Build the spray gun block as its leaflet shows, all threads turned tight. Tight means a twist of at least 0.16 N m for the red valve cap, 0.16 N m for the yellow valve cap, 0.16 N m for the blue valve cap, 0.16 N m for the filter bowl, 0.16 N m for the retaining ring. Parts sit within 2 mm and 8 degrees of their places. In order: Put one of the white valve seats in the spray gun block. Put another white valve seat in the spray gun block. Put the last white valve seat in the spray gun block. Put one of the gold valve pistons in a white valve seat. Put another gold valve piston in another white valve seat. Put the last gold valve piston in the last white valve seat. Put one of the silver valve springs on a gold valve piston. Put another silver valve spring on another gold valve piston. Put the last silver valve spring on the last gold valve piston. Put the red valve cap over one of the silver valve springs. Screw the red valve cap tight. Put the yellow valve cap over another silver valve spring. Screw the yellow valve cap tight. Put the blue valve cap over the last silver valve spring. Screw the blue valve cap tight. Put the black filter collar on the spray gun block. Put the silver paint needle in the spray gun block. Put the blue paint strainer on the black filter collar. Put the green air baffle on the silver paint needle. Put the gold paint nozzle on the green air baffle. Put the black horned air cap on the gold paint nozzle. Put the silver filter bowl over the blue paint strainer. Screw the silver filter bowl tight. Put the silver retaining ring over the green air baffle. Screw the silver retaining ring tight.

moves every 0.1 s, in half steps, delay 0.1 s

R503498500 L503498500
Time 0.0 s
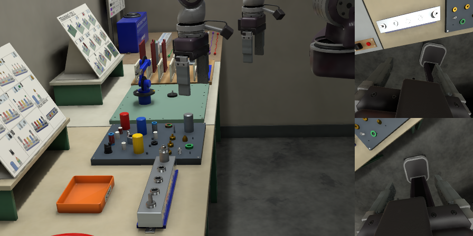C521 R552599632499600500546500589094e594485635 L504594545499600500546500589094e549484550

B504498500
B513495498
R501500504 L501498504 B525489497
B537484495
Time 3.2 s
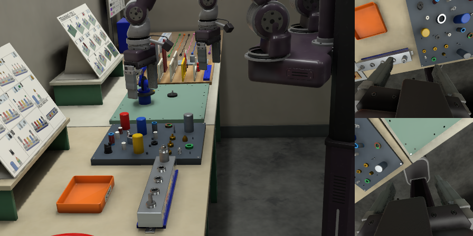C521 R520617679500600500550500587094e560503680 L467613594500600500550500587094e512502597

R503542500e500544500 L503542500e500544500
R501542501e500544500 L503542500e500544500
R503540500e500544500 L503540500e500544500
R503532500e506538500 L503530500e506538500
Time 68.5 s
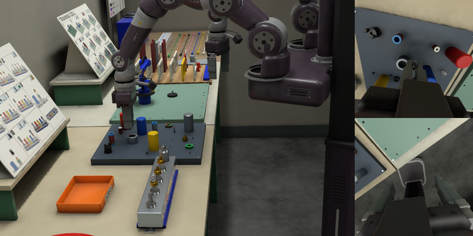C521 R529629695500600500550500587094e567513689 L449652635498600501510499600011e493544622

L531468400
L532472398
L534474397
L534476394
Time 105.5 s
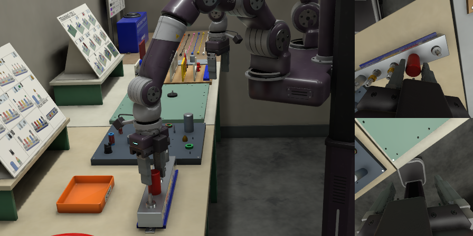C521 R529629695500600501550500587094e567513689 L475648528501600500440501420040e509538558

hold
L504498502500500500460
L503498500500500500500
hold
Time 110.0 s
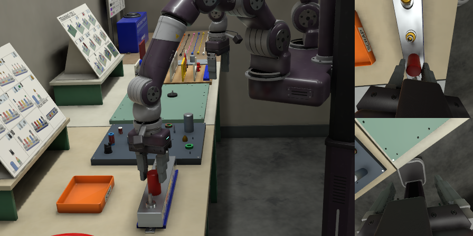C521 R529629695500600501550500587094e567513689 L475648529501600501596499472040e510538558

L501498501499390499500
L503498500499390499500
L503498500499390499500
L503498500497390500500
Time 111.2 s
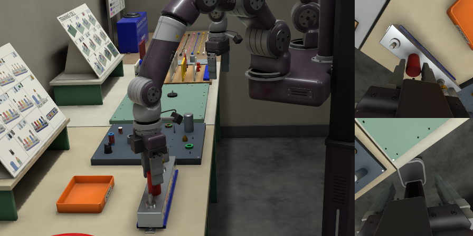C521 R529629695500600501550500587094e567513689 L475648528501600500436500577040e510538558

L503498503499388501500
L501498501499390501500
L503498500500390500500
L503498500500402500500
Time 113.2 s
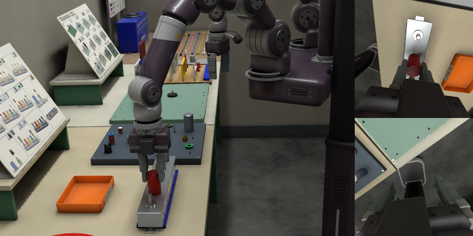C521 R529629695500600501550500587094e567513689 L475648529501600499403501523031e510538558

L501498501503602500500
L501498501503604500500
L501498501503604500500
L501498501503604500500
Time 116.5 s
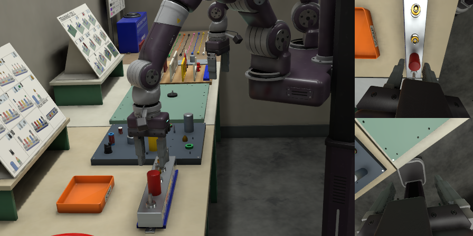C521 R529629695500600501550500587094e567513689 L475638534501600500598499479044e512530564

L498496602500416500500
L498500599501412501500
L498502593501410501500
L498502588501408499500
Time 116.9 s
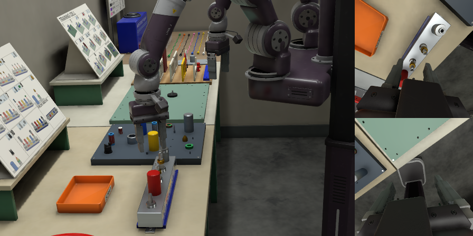C521 R529629695500600501550500587094e567513689 L474637555500600499593500537049e512525575

L498504585501408499500
L498504585501408501500
L500506586501408501500
L500506586501410501500
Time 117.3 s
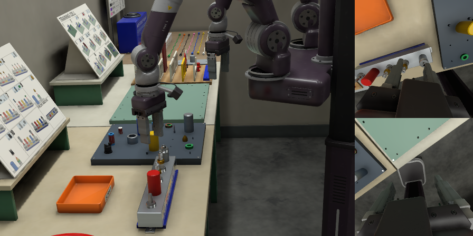C521 R529629695500600501550500587094e567513689 L472638574500600500549500587049e510524585

L498508588501410501500
L497510592501410501500
L498512596503410500500
L499516600503416500500
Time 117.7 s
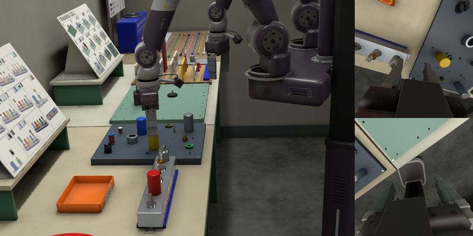C521 R529629695500600501550500587094e567513689 L472640592499600499484500599049e508524596

L498520599501426501500
L500522575501448501500
L500520548503470500500
L500512521503486500500
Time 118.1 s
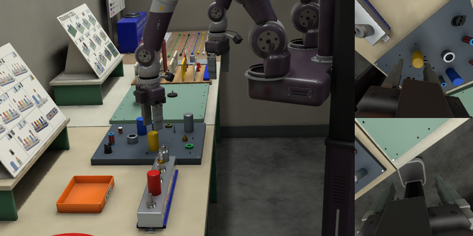C521 R529629695500600501550500587094e567513689 L471644612499600499437500578049e506527607

hold
hold
L503498500
L503500500
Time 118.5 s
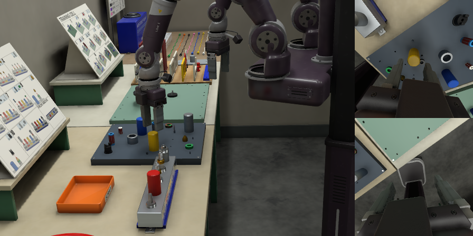C521 R529629695500600501550500587094e567513689 L471646614499600500432499574049e505528609

L501512499
L497524497
L499532496
L501534499
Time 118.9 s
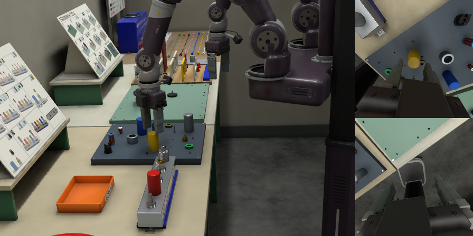C521 R529629695500600500550500587094e567513689 L470649614499600500433499574049e503531609

L503526500
L504516502
L503508500
hold
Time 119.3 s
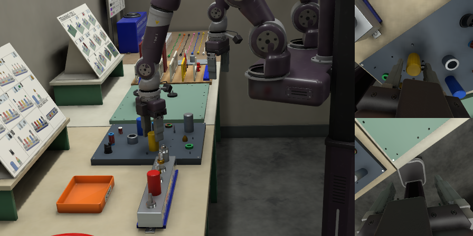C521 R529629695500600500550500587094e567513689 L470655614499600500432499574049e500535609

hold
L503496500500500500460
L503498500500500500460
L501498501500500500460
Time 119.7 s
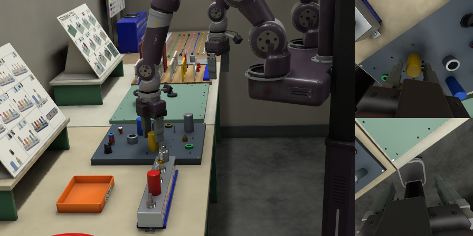C521 R529629695500600500550500587094e567513689 L470656614499600500433499574041e500535609

hold
hold
L503498500
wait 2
L503482497500496500500
L502464493500488500500
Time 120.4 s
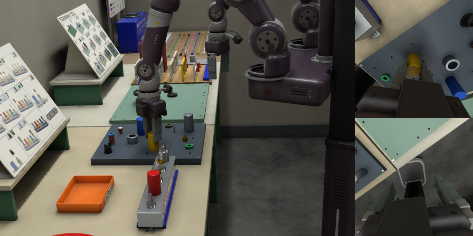C521 R529629695500600500550500587094e567513689 L470656614500600501433499574031e500535609

L504442475501466501500
L507432451500442500500
L509436433501424499500
L510450424501416499500
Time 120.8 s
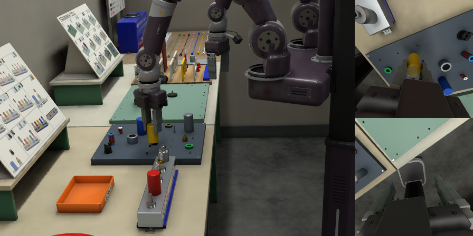C521 R529629695500600500550500587094e567513689 L470645608499600501417498555031e506527605

L508462423501412499500
L507468424500412497500
L509474427500410497500
L511478428500412497500
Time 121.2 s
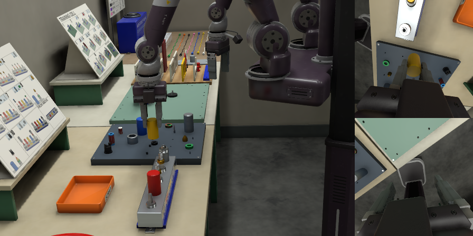C521 R529629695500600500550500587094e567513689 L472636592499600503400499495031e511521595

L509480427500412497500
L508482425500410497500
L509486427500412497500
L511486423500410497500
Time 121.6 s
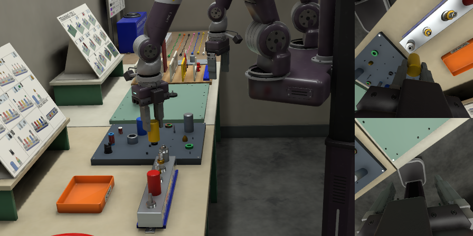C521 R529629695500600500550500587094e567513689 L474632577499600504424502435031e514519586

L510488418502412496500
L510492416502414496500
L510496410500418497500
L512500409500424497500
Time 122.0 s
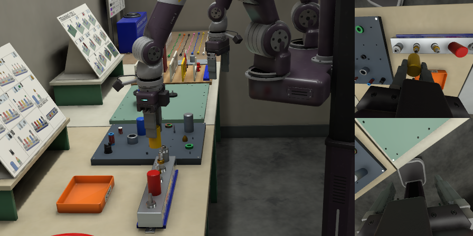C521 R529629695500600500550500587094e567513689 L475630560498600506478505403031e516520577

L509506430500446497500
L507510456499470499500
L504508480499486499500
hold
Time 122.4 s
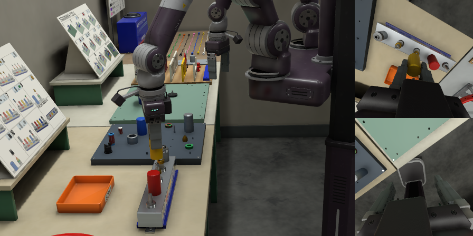C521 R529629695500600501550500587094e567513689 L477632545498600506519506402031e516523569

hold
hold
L503508500
L501520501
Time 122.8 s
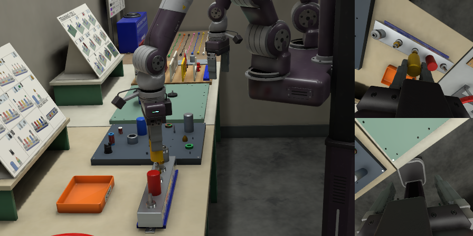C521 R529629695500600500550500587094e567513689 L477632544498600506521506402031e516524568

L501536501499500501500
L501544501
L501538501
L503526500
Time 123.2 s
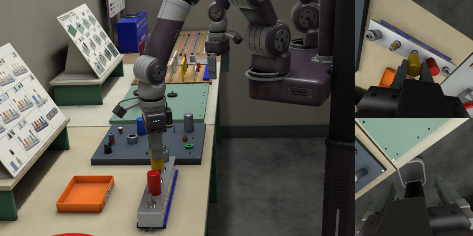C521 R529629695500600501550500587094e567513689 L477641544498600506521506402031e512529566

L503512500
hold
hold
L503504500
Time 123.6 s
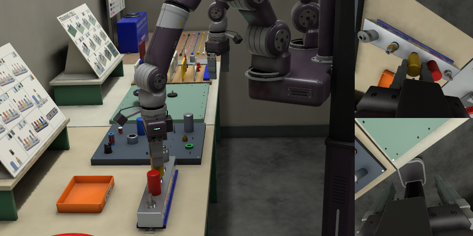C521 R529629695500600501550500587094e567513689 L477643544498600505521506402031e511530565

L503514497
L503514497
L503508500
L503504506
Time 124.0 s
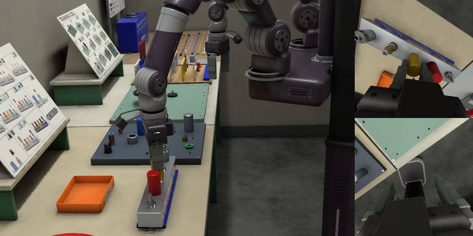C521 R529629695500600501550500587094e567513689 L477646543498600505521506402031e511532564

L501500507
L501500507
L501500504497500500500
L501500504494500500500
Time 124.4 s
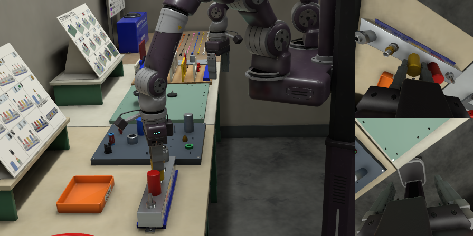C521 R529629695500600501550500587094e567513689 L477646544498600505521505402031e510532565

L501500504494500500500
L503502503494500500500
L503504500
L503504500
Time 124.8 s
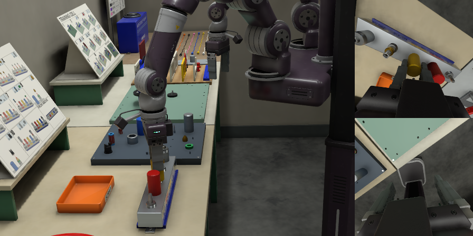C521 R529629695500600501550500587094e567513689 L476647544499600500521500402031e510532566

L503502500500500500500
hold
hold
L503502500500530500500
L503502500500564500500
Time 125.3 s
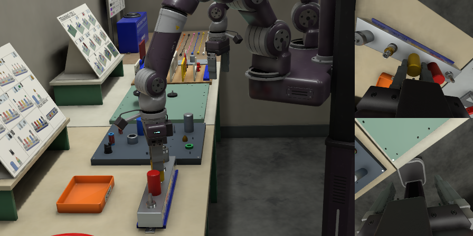C521 R529629695500600501550500587094e567513689 L476647544499600500518500402031e509533566

L503502500500588500500
L503502500500600500500
L503502500500606500500
L503502500500606500500
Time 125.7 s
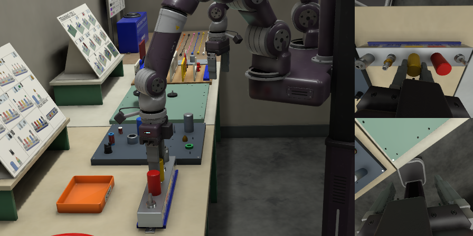C521 R529629695500600500550500587094e567513689 L476647545499600500463500407031e509533566

L503502500500608500500
L503502500499608501500
L503502500499608501500
L501500499500608500500
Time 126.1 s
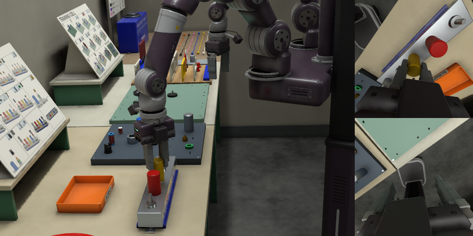C521 R529629695500600501550500587094e567513689 L477647545499600500408499460031e509533566

L501500499500608500500
L501500499499608501500
L501500499499610501500
L500500500500610500500
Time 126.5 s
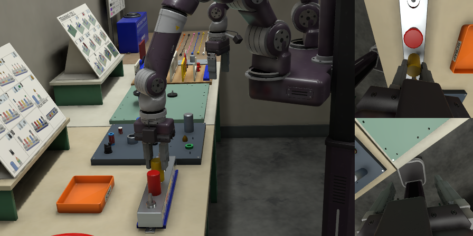C521 R529629695500600500550500587094e567513689 L477647545499600500407499537031e509533566

L500500500499608501500
L500500500499606501500
L500500500500608500500
L500500500500608500500
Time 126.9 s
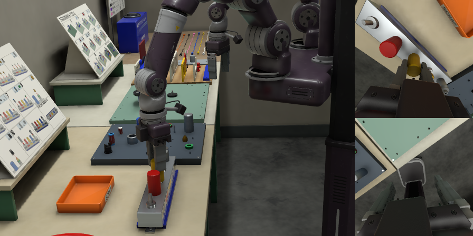C521 R529629695500600501550500587094e567513689 L477647545500600500462500592031e509533566

L500500500501608501500
L501500501501610501500
L501500501500608500500
L501500501500606500500
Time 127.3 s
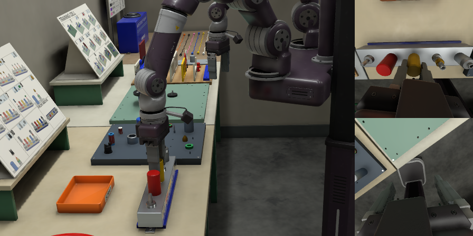C521 R529629695500600501550500587094e567513689 L477647544499600500549500587031e509533566

L501500501501606501500
L501500501500608500500
L501500501500608500500
L501500501500608500500
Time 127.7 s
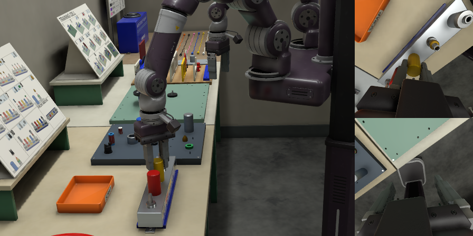C521 R529629695500600501550500587094e567513689 L477647544499600499596501527031e509533567

L501500501500606500500
L501500501500604500500
L501500501500586500500
L501500501500562500500
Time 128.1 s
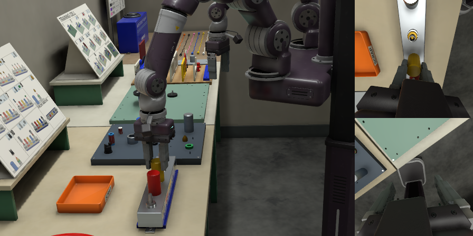C521 R529629695500600501550500587094e567513689 L477648544499600500592501460031e509533567

L501500501500534500500
hold
hold
hold
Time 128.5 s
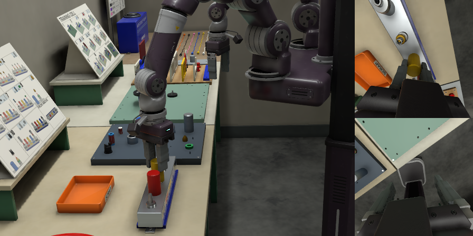C521 R529629695500600501550500587094e567513689 L476648544499600500576500435031e509533566

L501500501500498500510
L501500501500498500509
hold
L503496500500500500500
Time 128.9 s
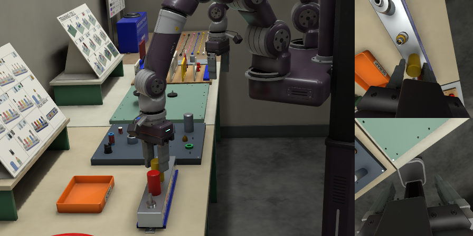C521 R529629695500600501550500587094e567513689 L476648545499600500576500436040e509533566

L504496502500484500500
L504498502500454500500
L503498500500428500500
L503498500500408500500
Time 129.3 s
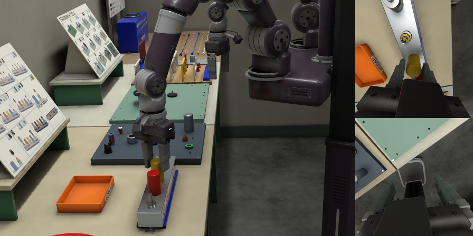C521 R529629695500600501550500587094e567513689 L477648545499600500589500454040e509533567

L501498501500400500500
L501498501500396500500
L503498500500394500500
L503498500500396500500
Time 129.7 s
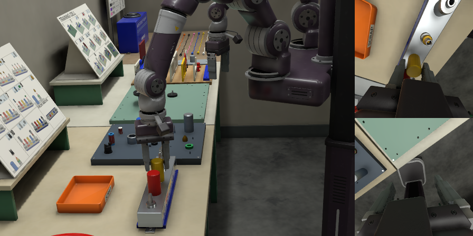C521 R529629695500600501550500587094e567513689 L476648545499600500597501526040e509533566

L503498500500396500500
L501498501500396500500
L501498501500396500500
L503496500500396500500
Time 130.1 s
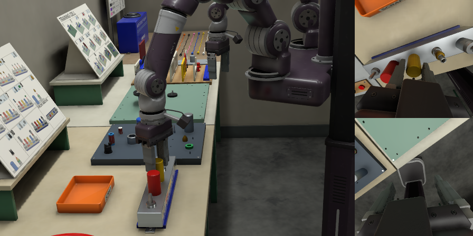C521 R529629695500600501550500587094e567513689 L476648545499600500551500586040e509533566

L503496500500396500500
L504498502500394500500
L503498503500396500500
L501498501500396500500
